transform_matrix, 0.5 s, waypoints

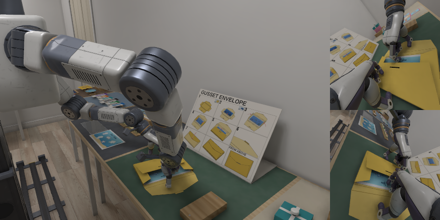R 409 -302 6, 2 4 -100, 52 85 4, 37, tips 15 11 113, 15 83 114, 6 44 75, -9 40 66, -21 39 60. L 466 -184 16, 8 -14 -99, -51 84 -16, 36, tips 15 -12 112, 15 -83 114, 6 -44 74, -10 -40 66, -21 -39 60. Base. Camera -2 -882 547, 54 77 -34, 81 -58 -2
right matrix: -0.852 0.524 0.022 0.409 0.524 0.851 0.035 -0.302 0.000 0.042 -0.999 0.006; gripper: 0.037; thumb: 0.015 0.011 0.113; index: 0.015 0.083 0.114; middle: 0.006 0.044 0.075; ring: -0.009 0.040 0.066; little: -0.021 0.039 0.060
left matrix: -0.855 -0.512 0.084 0.466 -0.519 0.843 -0.141 -0.184 0.001 -0.164 -0.987 0.016; gripper: 0.036; thumb: 0.015 -0.012 0.112; index: 0.015 -0.083 0.114; middle: 0.006 -0.044 0.074; ring: -0.010 -0.040 0.066; little: -0.021 -0.039 0.060
base: 0.000 0.000 0.000

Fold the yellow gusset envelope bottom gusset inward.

right matrix: -0.849 0.529 0.006 0.408 0.529 0.849 0.018 -0.303 0.004 0.019 -1.000 -0.005; gripper: 0.044; thumb: 0.017 0.009 0.114; index: 0.014 0.093 0.117; little: -0.021 0.039 0.059
left matrix: -0.851 -0.523 0.052 0.468 -0.526 0.846 -0.086 -0.185 0.001 -0.101 -0.995 0.011; thumb: 0.016 -0.012 0.113
